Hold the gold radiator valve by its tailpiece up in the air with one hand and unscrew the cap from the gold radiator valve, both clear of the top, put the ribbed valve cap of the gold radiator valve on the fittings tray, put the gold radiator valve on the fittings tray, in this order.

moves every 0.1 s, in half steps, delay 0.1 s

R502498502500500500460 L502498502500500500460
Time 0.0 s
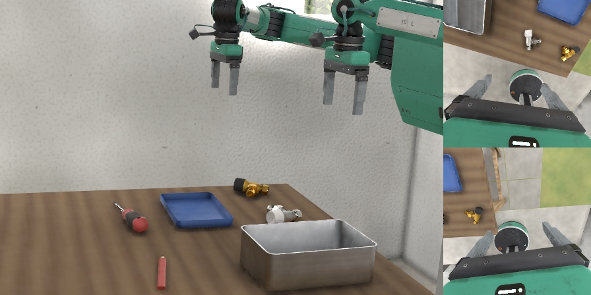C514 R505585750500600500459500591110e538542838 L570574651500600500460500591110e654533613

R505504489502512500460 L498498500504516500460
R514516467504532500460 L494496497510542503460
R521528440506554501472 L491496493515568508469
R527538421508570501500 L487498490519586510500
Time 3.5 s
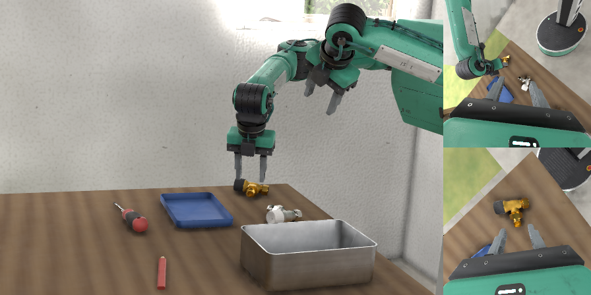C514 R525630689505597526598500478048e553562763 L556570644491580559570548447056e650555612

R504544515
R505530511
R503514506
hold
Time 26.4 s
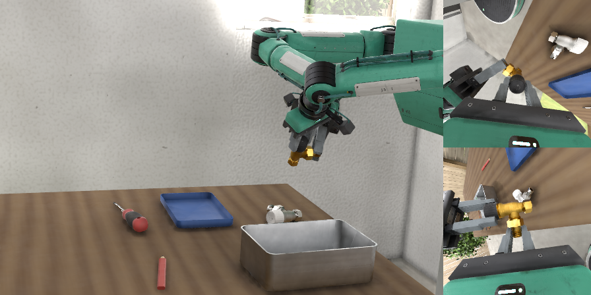C514 R562608674483567428488571569020e538557799 L550599668491576564426538444034e645539616

hold
hold
hold
L502496500498500500515
hold
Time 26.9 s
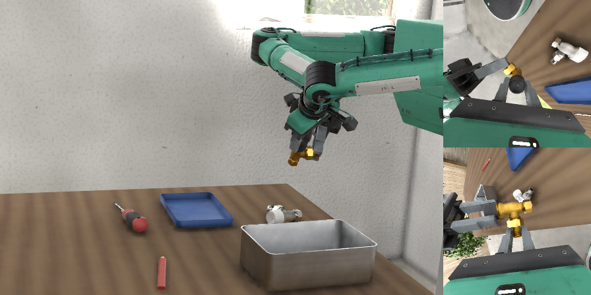C514 R562608674483567428488571569020e538557799 L550599668491576564432542440034e645538616

hold
L502498504500502502500
L502498504499512510500
L502498504497532526500e496512500
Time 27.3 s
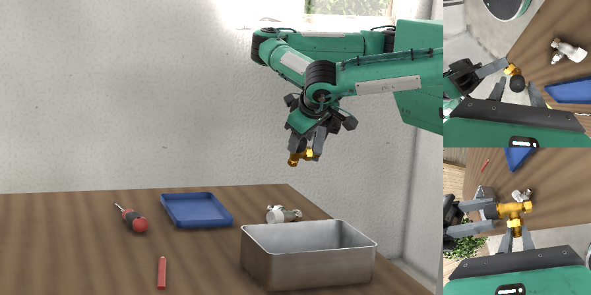C514 R562608674483568429489571570020e538557799 L550599668491577563431541440049e645538616

L502498502493552544500
L502498502491570559500
L502498504488580567500e494530497
L502498504488584569500
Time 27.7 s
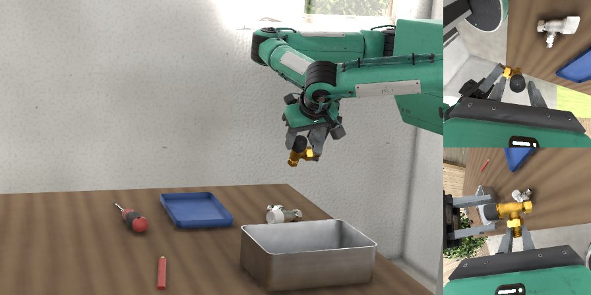C514 R562608674483568429489571570020e538557799 L550599668491577564402503482049e646543615

R502496504 L502498504488584569500
L502500504490584569500e498534498
L502498504490586569500
L500498504488584569500
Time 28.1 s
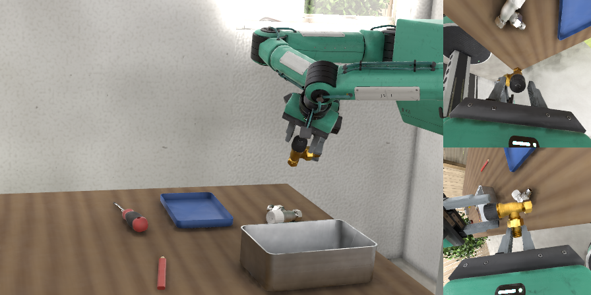C514 R562608674483568429489571570020e538557799 L550599668491576564421455542049e646550614

L502500504488584569500e494528501
L502498504490584569500
L502498504490584569500
L502500502488584569500e492524503
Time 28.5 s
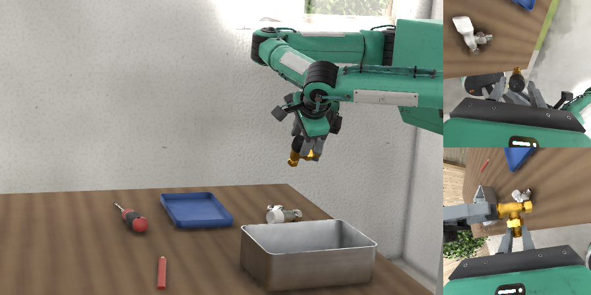C514 R562608674483568429489571570020e538557799 L550599668491576564479436574049e646554614

L502498504488584569500
L502496504488584569500
L502498504490584569500
L502500504490584569500e496522504
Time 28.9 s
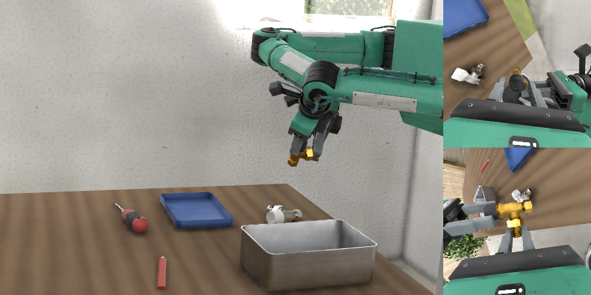C514 R562608674483568429489571570020e538557799 L550599668491577564564455563049e646562614

L500500504488584569500
L500498504488584569500
L502498504490584569500
L502498504490584569500e493520505
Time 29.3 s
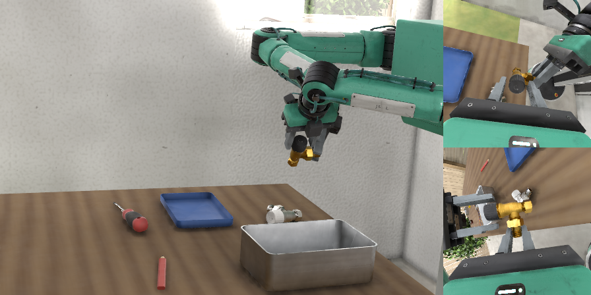C514 R562608674483568429489571570020e538557799 L550599668491577564598496518049e646565614

L502498504488584571500
L502498504490584571500
L502500504491576563500e495520506
L502498502492560549500
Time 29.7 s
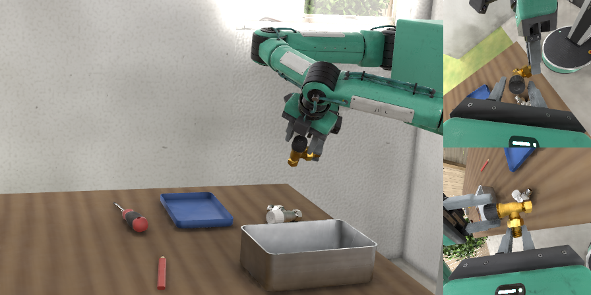C514 R562608674483568429489571570020e538557799 L550599669491576564580544459049e646570615

L502498502494540534500
hold
hold
L502498504500500500500
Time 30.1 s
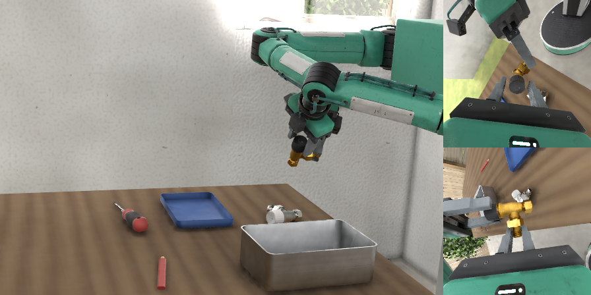C514 R562608674483568429489571570020e538557799 L550600669491576564558556441049e645571615

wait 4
L502498502500500500460
L502498502500500500460
L502496502500500500460
L502496504498500500490
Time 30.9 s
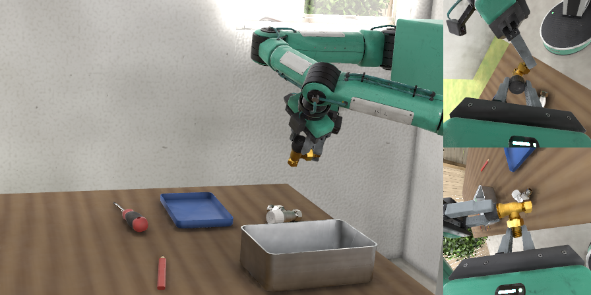C514 R562608674483568429489571570020e538557799 L550600669491576564558556441034e645572615

L502498504501490492490
L502498504505470476490
L500498502507448456500
L502496502509426439500e498480498
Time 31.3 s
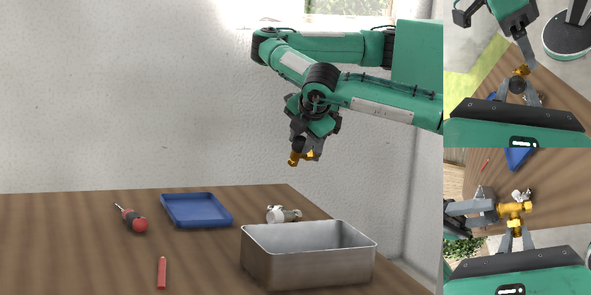C514 R562608674483568429489571570020e538557799 L550600669491576564578546456034e645571615

L502496502512414429500
L502496502512410427500e496476498
L502498502510410425500
L502498502511408423500
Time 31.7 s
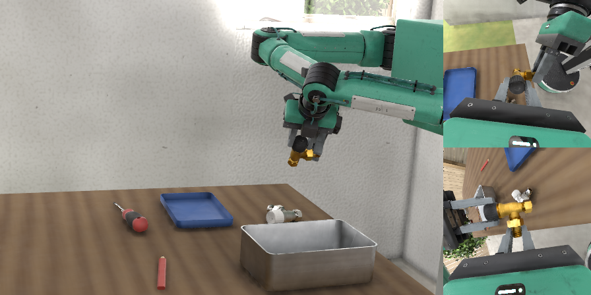C514 R562608674483568429489571570020e538556799 L550599669491576564599504510034e646567614

L502498502513408423500e496476500
L502498502510408425500
L502496502510410425500
L502498504511408423500e494474501
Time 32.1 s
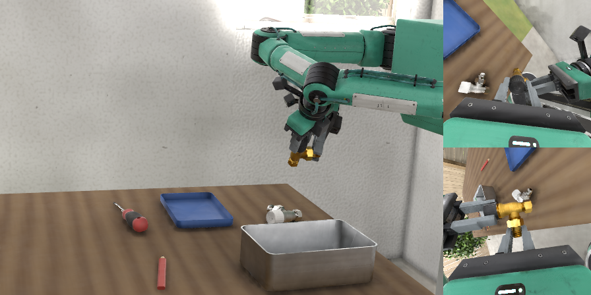C514 R562608674483568428489571570020e537557799 L550599669491576564550448569034e646561614

L502498502513408423500
L502496502512410425500
Re500500496 L504494500510410425500e496470502
L504494500511410423500
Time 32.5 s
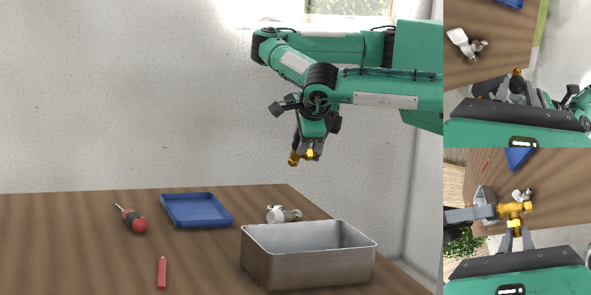C514 R562608674483568428489571570020e538557799 L550599668490576564465437570034e646554614

L504494502513408423500
L502496502513408423500e491470505
L502494500513410423500
L502492500513410423500
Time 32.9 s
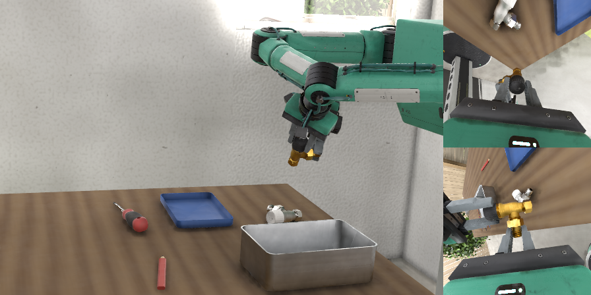C514 R562608674483568428489571570020e538557799 L550599668490576564406472519034e646548614

L502492500510410425500e493464507
L502492500511410423500e491462509
L502492500512416429500e491466509
L502498502509428441500e491472509
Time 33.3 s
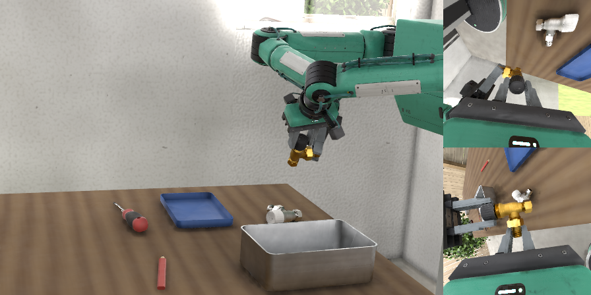C514 R562608674483568429489571570020e537557799 L550598668491576564410521463034e646542615

L502498502505450458500
L502496502502478480500
hold
hold
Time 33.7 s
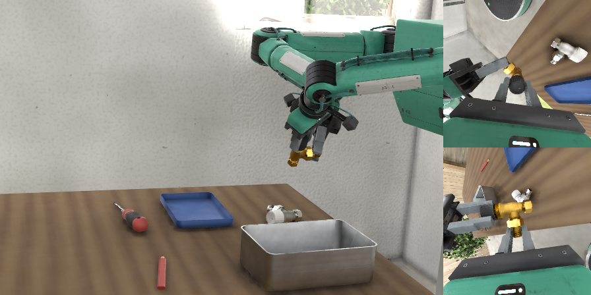C514 R562608674483568429489571570020e538557799 L550598668491576564432542440034e645538616

hold
L501480488
R502498504 L497464472498502502500
R498504514504498504500 L482466466490514513500
R497510526511496509500 L461482471483530522500
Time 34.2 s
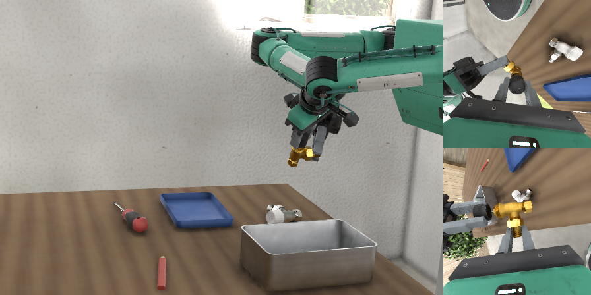C514 R562608675483568429489571570020e537556800 L549594663491577563430540441034e645536616

R495508530524492517500 L438498477474546531500
R493502529538486524500 L422508479468556537500e418500545
R493496527547480527500 L420520479466564538500
R497496530551478528500 L422528479466566536500
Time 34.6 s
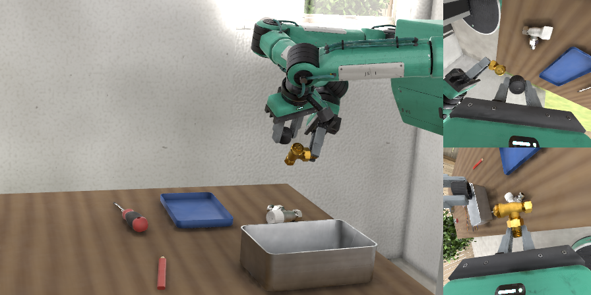C514 R561611680478579443474552581020e539544795 L535594658492585551407512465034e630537624

R496494532553476526500 L428544482464568532500
R496494532554474522500 L434554482465570528500e421528562
R497492528547478515500 L436560483465572524500e422532568
R497494524537482512500 L438560483465572522500e424540570
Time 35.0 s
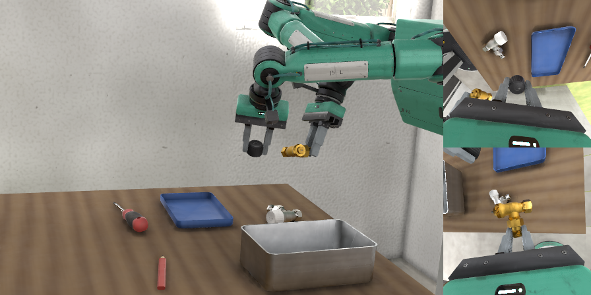C514 R560610685472590468455517588020e544533787 L521603654493593536401489509034e619541633

R498494514521490506500 L440564483466574518500e425550578
R499496506 L441562483466576514500e427550590
L451566486467574510500
L465570490467572506500
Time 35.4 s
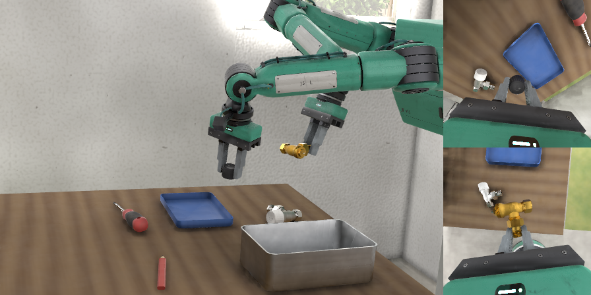C514 R559610688469593482448499585020e546530782 L506618649494599514427486567034e601552653

L485564492472560503500
L498550496480546502500
L504526498488524501500
L504508500496508502500
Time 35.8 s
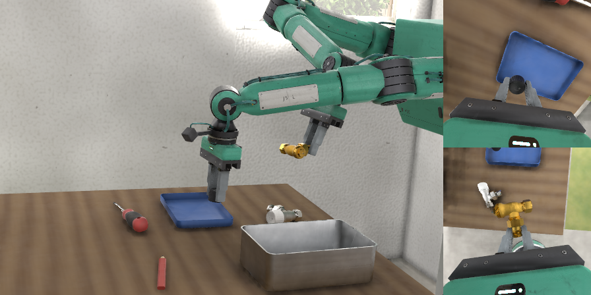C514 R559610688469593482448500585020e546530782 L503630648495600499459499591034e597559659

hold
L506496503500500500500
hold
hold
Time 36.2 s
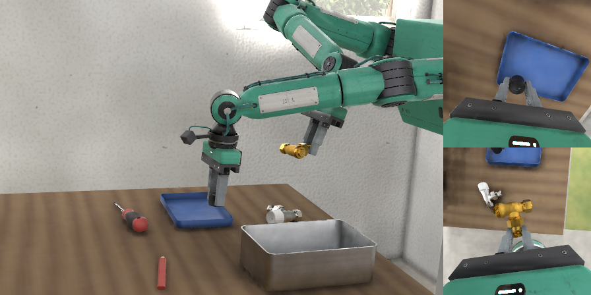C514 R559610688469593482448500585020e546530782 L503631648494600498460499592034e598558659

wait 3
L508498501
hold
L506496501
hold
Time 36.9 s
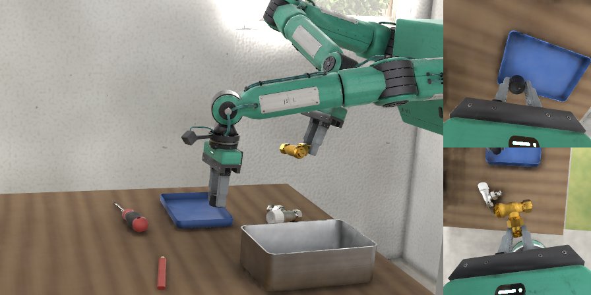C514 R559610688469593482448500585020e546530782 L503631647494600498460499592034e598558658

hold
L504514504500500498500
L504530502
L504536504500500498500
L504528502
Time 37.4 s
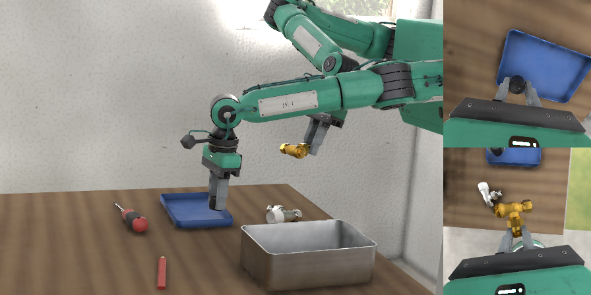C514 R559610688469593482448500585020e546530782 L503634648496600499460499592034e597561660

L506522505
L506514503
L506506503
hold
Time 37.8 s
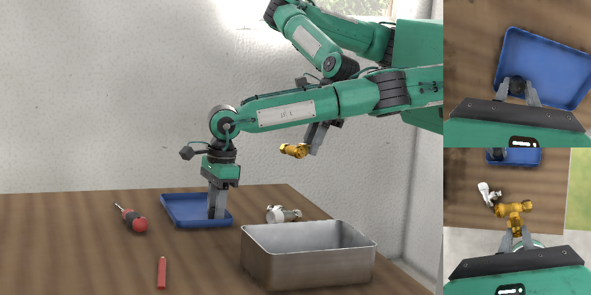C514 R559610688469593482448500585020e546530782 L503639647496600499460500592034e596565663

hold
L506504503500500500517
hold
hold
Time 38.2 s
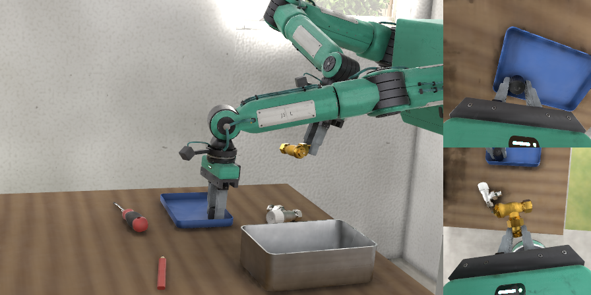C514 R559610688469593482448500585020e546530782 L503639647496600499460499592040e596566664

hold
L508492503
L508470505
L508446501
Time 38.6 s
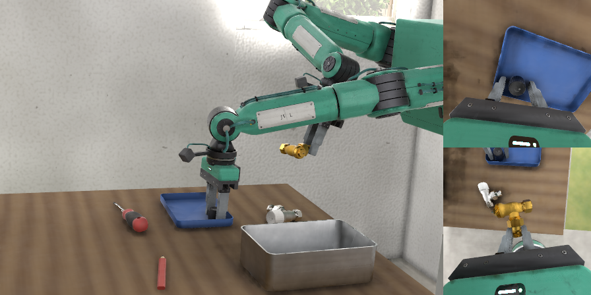C514 R559610688469593482448500585020e546530782 L503640647496600499460499592051e596566663

L521422490e517444460
R498498502 L541416476e535432436
R477500493500502502500 L565428457e556434416
R449504486500506500500 L583446445e569450409
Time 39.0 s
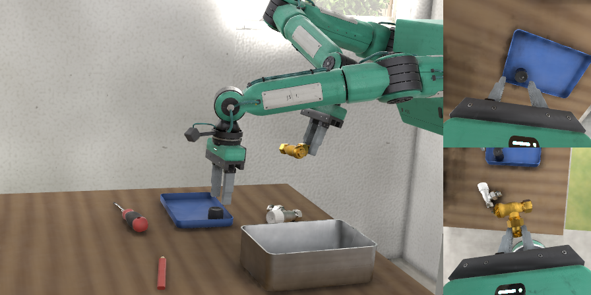C514 R558610688469593482448500585020e546530782 L507626645496600498460500592051e601554653

R420508477500508500500 L592458438e576456414
R400512473498510500500 L593464438
R390510472498512500500 L591462440
R388510471498512500500 L591462440
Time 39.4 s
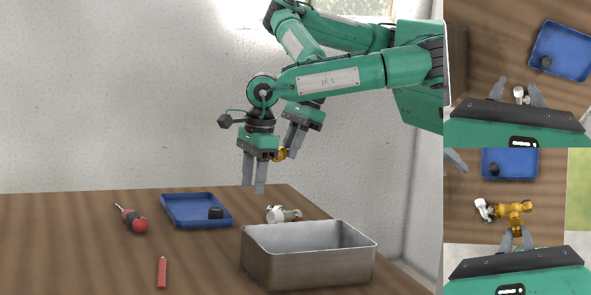C514 R543612684469594484452500588020e546535781 L524617632495600498460500592051e619542633

R387512471500512502500 L585464443e574478452
R387512469500512502500 L578468448e565478463
R387514469498512502500 L563474461
R390520472498512502500 L546480471
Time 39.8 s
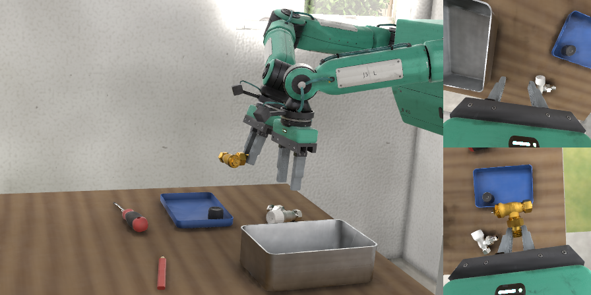C514 R519616677468594487461499592020e547543775 L542610620495600498460499592051e636536621

R406538477498512502500 L524488487
R428554482498510502500
R461556492498508502500
R488548501500506502500
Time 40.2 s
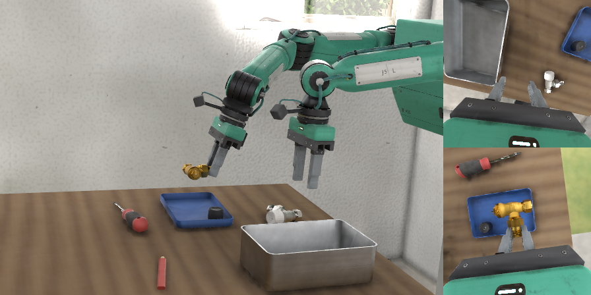C514 R497626671468594489469500595020e555559760 L548608615496600499460499592051e642535618

R502526504
hold
hold
hold
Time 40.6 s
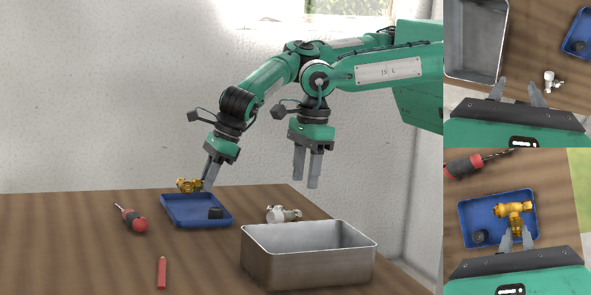C514 R496631671467594490471500596020e557561758 L548607615496600499460500592051e642535618

hold
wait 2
L500496504
R503496506
R503496506
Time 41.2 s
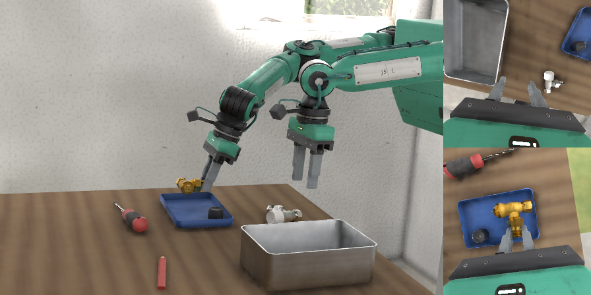C514 R496631671467594490471500596020e557561758 L547607615496600499460500592051e642535618

hold
hold
R506514503502500502500
R510530503
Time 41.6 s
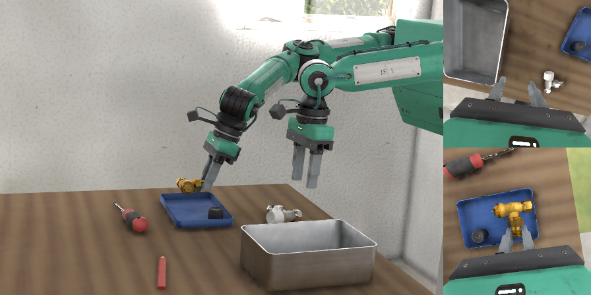C514 R496631671467594490471500596020e556561759 L547607615496600499460500592051e642535618

R510536503502500500500 L500498502
R503528506
R504520504
R504514504
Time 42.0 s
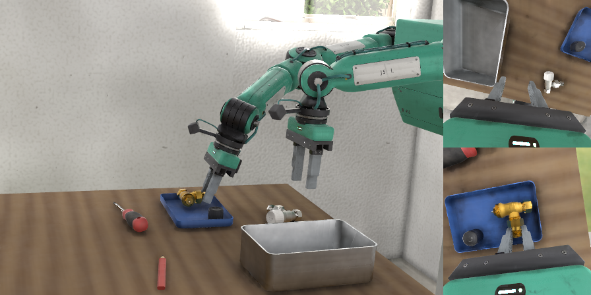C514 R497639671467594492471498596020e559566756 L547608615496600499460500592051e642535618

hold
R503502506
hold
hold
R503502506500500498512
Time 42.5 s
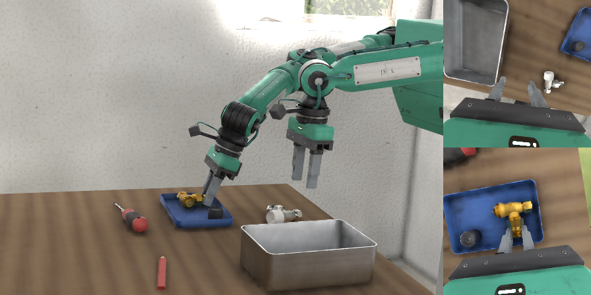C514 R497640671467594491471498596020e559567756 L547607615496600499460500592051e642535618

hold
hold
hold
R504496504
R504476504
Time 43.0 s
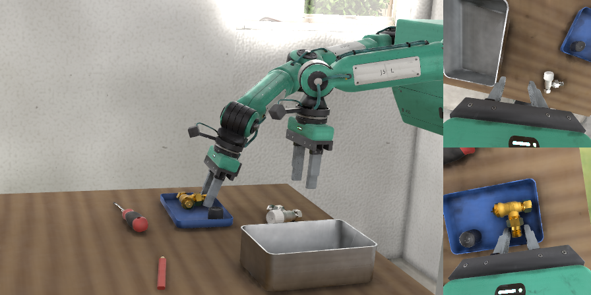C514 R497640671467594491471499596032e559567756 L547608615496600499460500592051e642535618

R504448504
R507420509
R517404512
R528404519
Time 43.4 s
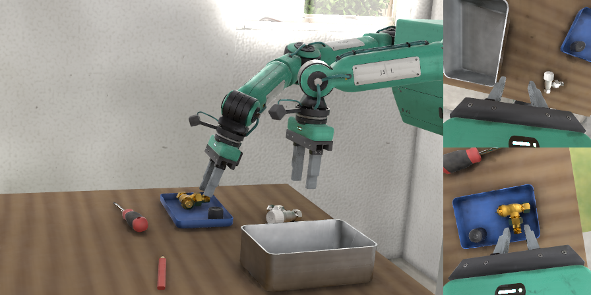C514 R498631671467594492471498596032e556561759 L547608615496600499460500592051e642535618

R538414524
R536434524
R528450519
R517474510
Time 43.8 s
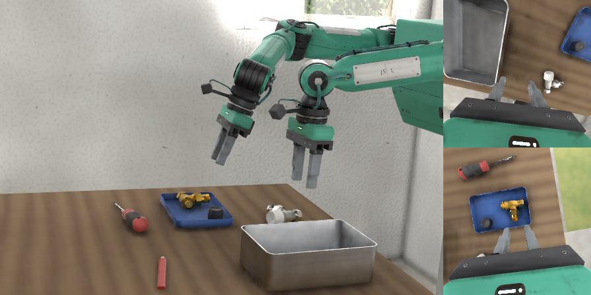C514 R504614675467594491471498596032e550547768 L547607615496600499460500592051e642535618

R508490505 L502498502
hold
hold
hold
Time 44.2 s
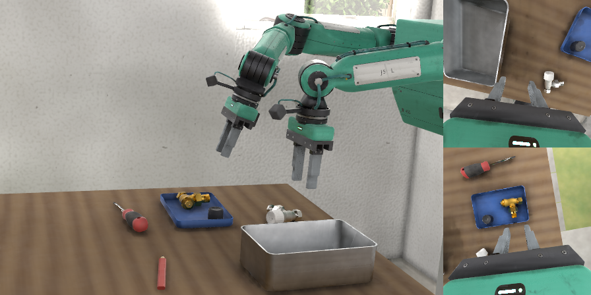C514 R506611676467594492471498596032e549544770 L547608615496600499460499592051e642535618

hold
hold
hold
hold
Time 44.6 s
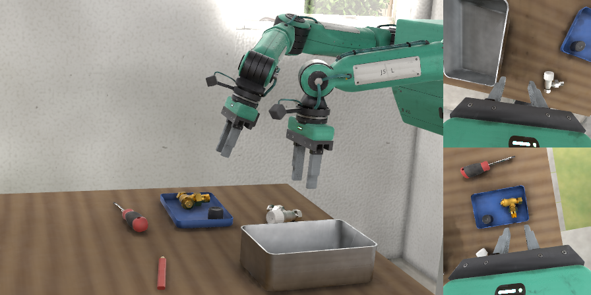C514 R506611676467594492471498596032e549544770 L547607615496600499460500592051e642535618

R502498502
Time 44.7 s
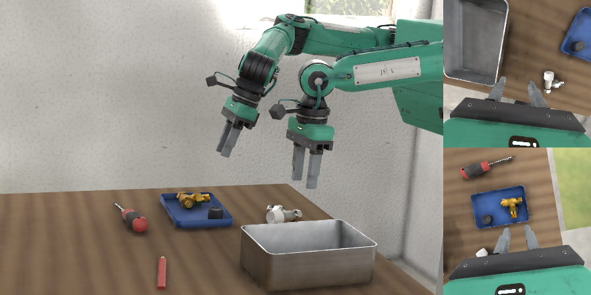C514 R506611676467594492471498596032e549544770 L547607615496600499460500592051e642535618

done
